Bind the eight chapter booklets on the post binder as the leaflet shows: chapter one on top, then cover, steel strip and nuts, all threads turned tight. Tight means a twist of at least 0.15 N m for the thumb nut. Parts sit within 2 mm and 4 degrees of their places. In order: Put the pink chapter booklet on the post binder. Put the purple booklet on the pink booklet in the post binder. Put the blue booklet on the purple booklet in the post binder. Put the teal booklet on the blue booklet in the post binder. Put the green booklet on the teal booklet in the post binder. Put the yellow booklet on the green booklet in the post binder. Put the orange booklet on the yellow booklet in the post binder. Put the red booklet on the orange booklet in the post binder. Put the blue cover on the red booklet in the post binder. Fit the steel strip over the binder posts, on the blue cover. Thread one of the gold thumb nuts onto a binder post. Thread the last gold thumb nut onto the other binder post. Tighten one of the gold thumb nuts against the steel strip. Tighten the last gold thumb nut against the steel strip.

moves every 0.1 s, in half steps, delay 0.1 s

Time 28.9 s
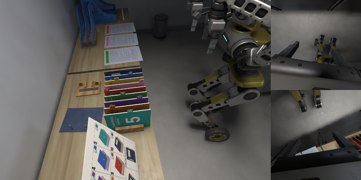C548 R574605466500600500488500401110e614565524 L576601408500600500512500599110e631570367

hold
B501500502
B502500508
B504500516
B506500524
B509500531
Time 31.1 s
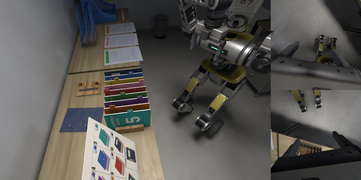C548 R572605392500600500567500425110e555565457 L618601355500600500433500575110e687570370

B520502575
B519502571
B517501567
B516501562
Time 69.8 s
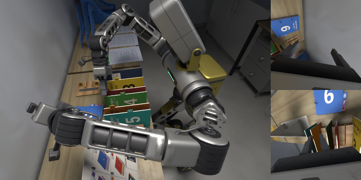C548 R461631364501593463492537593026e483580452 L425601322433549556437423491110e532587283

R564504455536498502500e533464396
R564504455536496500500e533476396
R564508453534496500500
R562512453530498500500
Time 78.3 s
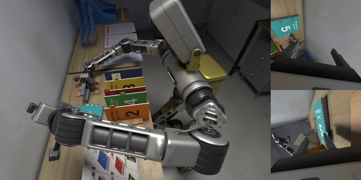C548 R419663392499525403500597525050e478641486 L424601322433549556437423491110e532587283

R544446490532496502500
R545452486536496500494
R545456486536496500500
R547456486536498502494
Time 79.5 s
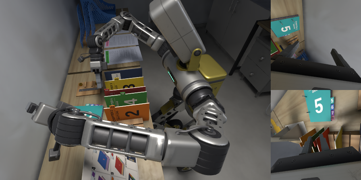C548 R451638383502587450493550587026e480595476 L425601322433549556437423491110e532587283

R561484483536498502500
R561486483536498502500
R561488483536496500500
R563488483536496500500
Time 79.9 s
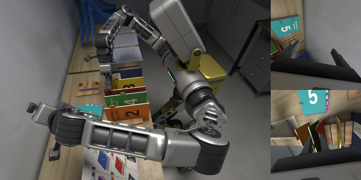C548 R464635379501597476491524597026e482584463 L425601322433549556437423491110e532587283

R565490483534498500500
R563494481530498502500
R553506483522498501500e519472445
R539514486512498499500
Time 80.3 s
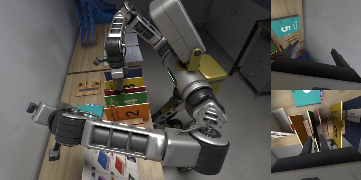C548 R478634375500600498489502599026e486576448 L425601321433549556437423491110e532587283

R522512493
R508504498502500500500
hold
hold
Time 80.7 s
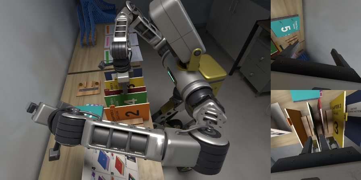C548 R480635375500600501489499599026e487575446 L425601322433549556437423491110e532587283

hold
R498516500
R500534498
R500546500498500500500
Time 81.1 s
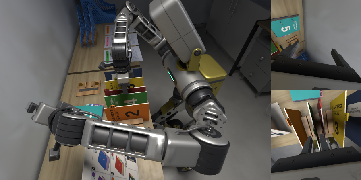C548 R480639374500600500489500599026e486576446 L425601322433549556437423491110e532587283

R500550500
R500542500
R500532498
R500516500
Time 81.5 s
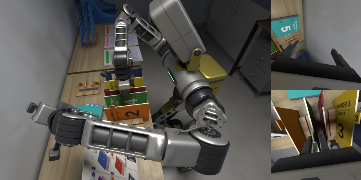C548 R480648374500600500489500599026e483579445 L425601321433549556437423491110e532587283

hold
hold
R500500500500500498474
hold
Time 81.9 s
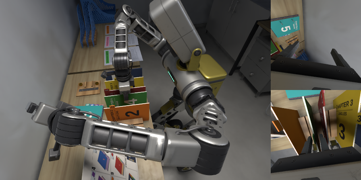C548 R480648374500600500489500599024e483579445 L425601322433549556437423491110e532587283

hold
hold
R500496500
R500474500
R498448500
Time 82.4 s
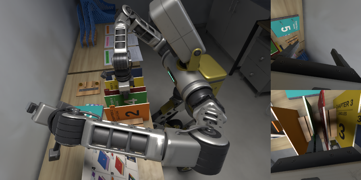C548 R480648374501600500489500599004e483579446 L425601322433549556437423491110e532587283

R496420500498500500500
R492406500496500500500
R474410505486500501500
R454428510474502499500
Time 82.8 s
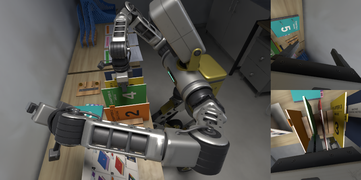C548 R479630374500600497489503599004e486576449 L425601321433549556437423491110e532587283

R441460515468502498500e493518562
R435490515464502498500
R431504516464504498500 L500500500
R431504516464504498500
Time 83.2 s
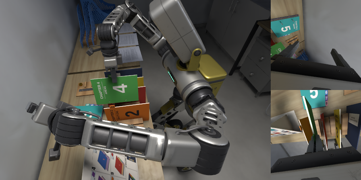C548 R466623378501596472491528596004e484582463 L425601321433549556437423491110e532587283

R433504516464504500500
R433504516462502500500
R433506516462502498500
R433506516462504498500
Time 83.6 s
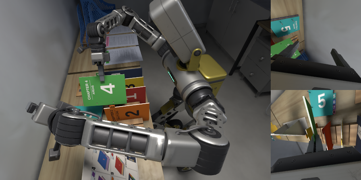C548 R449625381502583444494556583004e480594475 L425601322433549556437423491110e532587283

R435506513464504498500
R437508511464502498500
R438514509462502498500
R440518507462504498500
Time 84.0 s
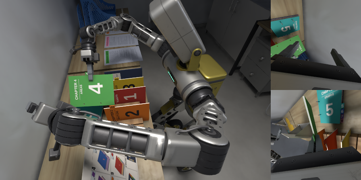C548 R437626384502567426496574567004e478606482 L425601322433549556437423491110e532587283

R444524501464504498500
R448532495464504498500
R453548488464502498500
R459560484464502500500
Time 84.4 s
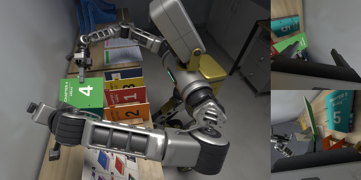C548 R425633384501544410499590544004e475621483 L425601322433549556437423491110e532587283

R469570482470504500500
R477576483476504499500e493564488
R485576485484502499500e495558484
R489574487490500499500e497554482
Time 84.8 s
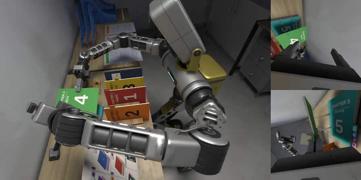C548 R418650380499524403500597524004e474636480 L425601322433549556437423491110e532587283

R495560490494500500500e499542486
R500548494496500500500e500526492
R500524496e500516494
R502508498e500506498
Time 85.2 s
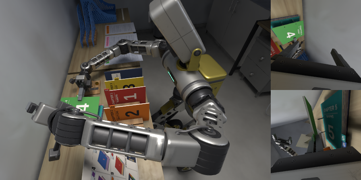C548 R418660378499521402500598521004e474642478 L425601322433549556437423491110e532587283

hold
hold
hold
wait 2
R498506500
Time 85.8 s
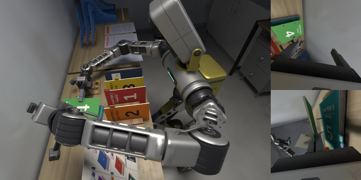C548 R418661378499521402500598521004e474642478 L425601322433549556437423491110e532587283

R498514500500498500500
R500520500
R500522500
R500526500
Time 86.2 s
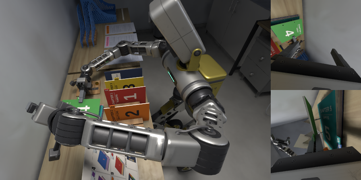C548 R418664378500521402500598521004e473644477 L425601322433549556437423491110e532587283

R500528500500500500512
R500518500
hold
hold
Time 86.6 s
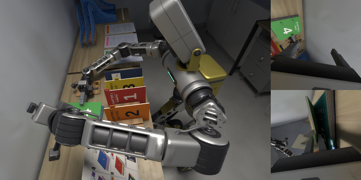C548 R418668378500521402500598521016e474646476 L425601322433549556437423491110e532587283

R500500500500500500514
hold
R500500502500500500515
hold
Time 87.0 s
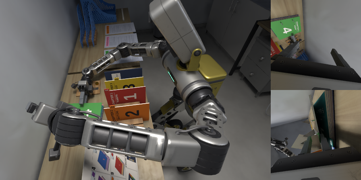C548 R418668378500521402500598521043e474646476 L425601322433549556437423491110e532587283

R500500506
R499500526
R501498548
R499488562
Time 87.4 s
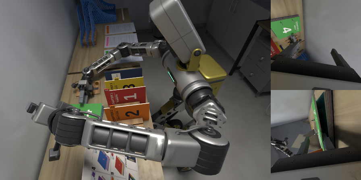C548 R418668384500521402500598521045e475646480 L425601322433549556437423491110e532587283

R501478562502500502496
R510468544514498501500
R521464523526498501493
R526470509532498502500
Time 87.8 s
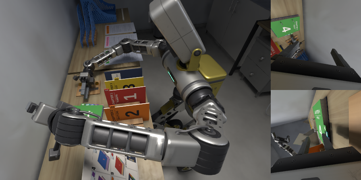C548 R420662393500530405499595530035e478639487 L425601322433549556437423491110e532587283

R528480505534498502496
R530484504536496502500
R532482504536496502497
R536480506536498500500
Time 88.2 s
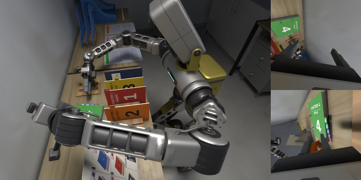C548 R425658394501551414497586551028e479627489 L425601322433549556437423491110e532587283

R542478506536498500500
R546476508536498502500e506442498
R550476507536498502497e508440496
R556472507536496502500
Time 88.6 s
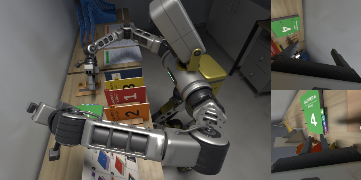C548 R435654396501572431495569572025e480615489 L425601322433549556437423491110e532587283

R558470507536496500500
R561470509536498500500
R565470509536498502500
R567468509536496502500
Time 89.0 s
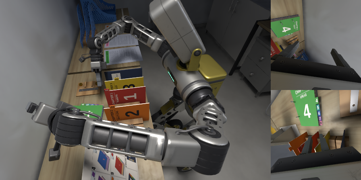C548 R447647397501588453493547588025e482604486 L425601322433549556437423491110e532587283

R567466509536496502500
R567464511536498500500
R569464510536498500500e512440461
R569466508536496500500
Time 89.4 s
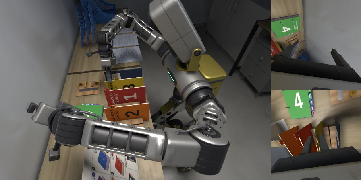C548 R462640400501598478491522597025e484592479 L425601322433549556437423491110e532587283

R567472509532496500500
R556486507522498501500
R544498504514500501500
R526502501
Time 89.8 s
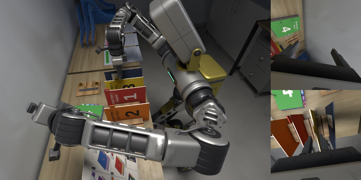C548 R475635401499600498489502599025e486584473 L425601322433549556437423491110e532587283

R510502499
hold
hold
hold
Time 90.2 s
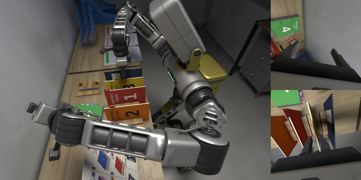C548 R477635401499600500489500599025e486584473 L425601322433549556437423491110e532587283

R498516500
R498534500500500498500
R500546500
R500548500
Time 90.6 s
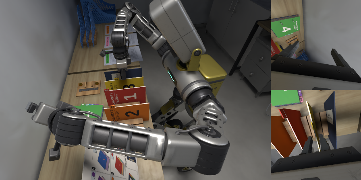C548 R477641401501600500489500599025e485586473 L425601322433549556437423491110e532587283

R500542500
R500532500
R500518500
hold
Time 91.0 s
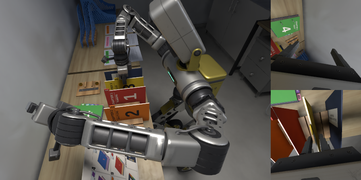C548 R477649401501600500489500599025e483589473 L425601322433549556437423491110e532587283

hold
R500498498500498500475
hold
R500500500
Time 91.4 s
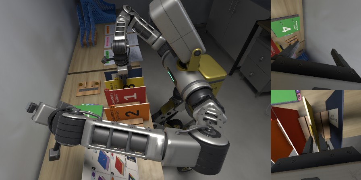C548 R477648401500600500488500599003e483589473 L425601322433549556437423491110e532587283

hold
R500496500
R500474500e510486499
R500444500e518476499
R500416500
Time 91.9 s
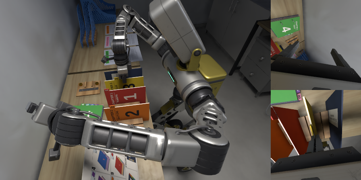C548 R477645401501600500489500599003e485586473 L424601322433549556437423491110e532587283

R500398500
R500388500
R498388498498502500500
R484394493490502501500
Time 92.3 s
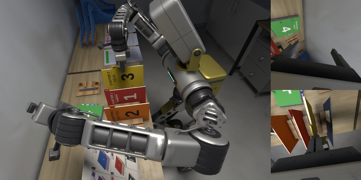C548 R477622401501600500489500599003e489580471 L425601322433549556437423491110e532587283

R465404488482502499500e511484489
R449438483472502497500e498500500
R437474477466502498500e485520513
R429498476462502498500e477534519
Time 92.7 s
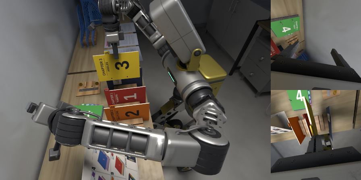C548 R467605397502598480490520598003e489580471 L425600322433549556437423491110e532586283

R429506474460504500500
R431512474460504500500
R433514475462504498500
R433520477462504498500
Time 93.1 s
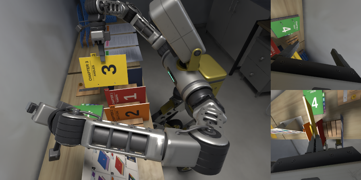C548 R454607392502590456493544589003e483589475 L425601322433549556437423491110e532587283

R437524477460504498500
R439530479460504498500
R441538481462502498500
R443546481462502500500
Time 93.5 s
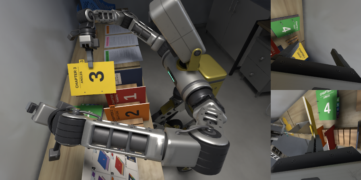C548 R438614387502571429496571571003e479601479 L425601322433549556437423491110e532587283

R445554481462504498500
R449562483462504498500
R453570484460504498500
R455576486462502498500
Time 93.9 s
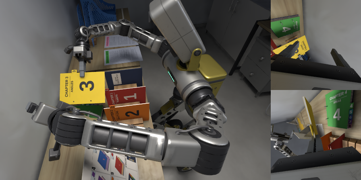C548 R427627383501547412498588547003e476617482 L425601322433549556437423491110e532587283

R457580486464502498500
R465582486470502500500e491574490
R473584485478502499500
R481580487484502499500
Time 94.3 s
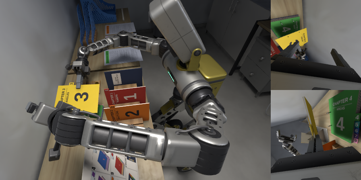C548 R420643381500528404500596528003e474633481 L425601322433549556437423491110e532587283

R489576489488502501500
R495564490
R498550492498500500500
R500526496
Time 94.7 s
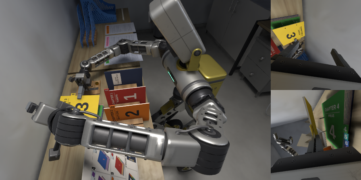C548 R418660378499522402500598522003e474643478 L425601322433549556437423491110e532587283

R502508500
R500498502498500500500
R500500500
hold
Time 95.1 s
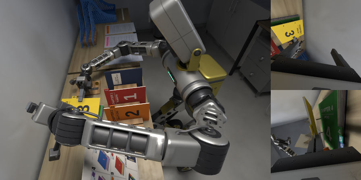C548 R418661378499521402500598521003e474644477 L425601322433549556437423491110e532587283

hold
hold
R500506500
R500514500
R500520500
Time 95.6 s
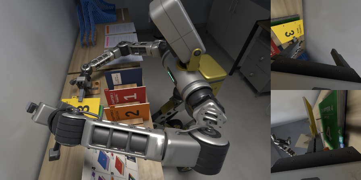C548 R418662378499521402500598521003e474645477 L425601322433549556437423491110e532587283

R500522500
R500526500
R500528500500500500510
R500518500500500500508
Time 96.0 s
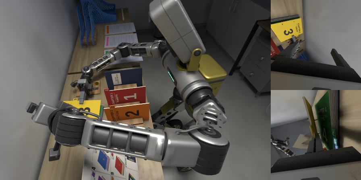C548 R418667378499521402500598521003e474648476 L425601322433549556437423491110e532587283

R500506500
hold
R500500500500500500512
hold
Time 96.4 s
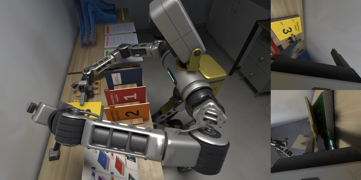C548 R418668378499521402500598521011e474648476 L425601322433549556437423491110e532587283

hold
hold
R500500500500500500511
R500500502
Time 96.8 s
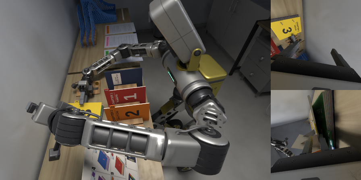C548 R418668378499521402500598521034e474648476 L425601322433549556437423491110e532587283

R500500506
R499500528
R501494548
R509468550506500500500
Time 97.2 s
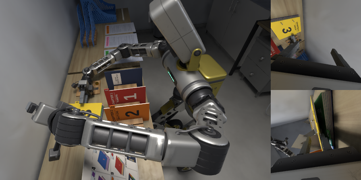C548 R418668382499521402500598521035e476648480 L425601322433549556437423491110e532587283

R518442531514498501497
R532430504524496501500
R545434484532496500500
R551434473538498502500
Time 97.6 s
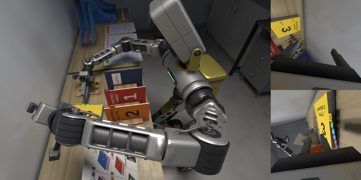C548 R423656387501533406499594533032e477635486 L425601322433549556437423491110e532587283

R551434471540498502496
R553436471538498502500
R553442473538496502500e497410472
R555448473538496502500
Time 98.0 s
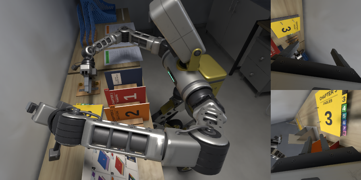C548 R434643381501558419497581558028e476615482 L425601322433549556437423491110e532587283

R557454471538498502497
R559462471538498502500
R561470471538498502500
R562478469538496502500
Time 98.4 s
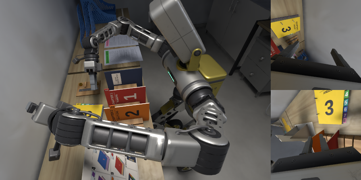C548 R446633375501579439494561579025e476599471 L425601322433549556437423491110e532587283

R564484469538496500500
R564492469538498500500
R566498466538498502500
R568502466538496502500
